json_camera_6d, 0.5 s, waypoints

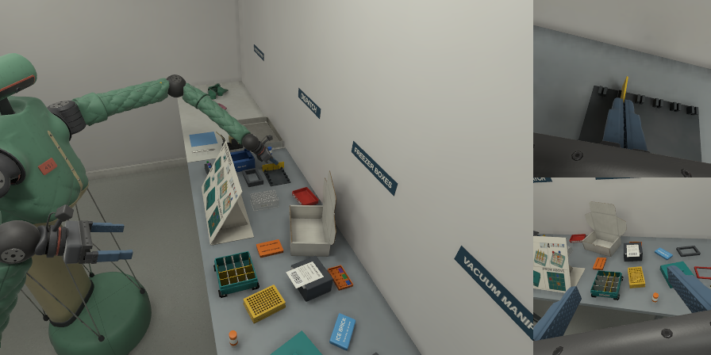R -354 155 785, 80 11 59, 51 39 -77, 110. L 52 -85 1799, 65 48 59, 28 57 -78, 1. Base. Camera 1042, 0 -81 -59
{"right": {"position": [-0.354, 0.155, 0.785], "rotation": [0.310, -0.915, -0.257, 0.511, 0.388, -0.767], "gripper": 0.110}, "left": {"position": [0.052, -0.085, 1.799], "rotation": [0.702, -0.672, -0.235, 0.282, 0.565, -0.775], "gripper": 0.001}, "base": [0.000, 0.000, 0.000]}

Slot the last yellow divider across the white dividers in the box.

{"right": {"position": [-0.355, 0.155, 0.785], "rotation": [0.309, -0.916, -0.257, 0.511, 0.387, -0.767], "gripper": 0.110}, "left": {"position": [0.048, -0.142, 1.726], "rotation": [0.701, -0.673, -0.235, 0.282, 0.564, -0.776], "gripper": 0.000}, "base": [0.000, 0.000, 0.000]}
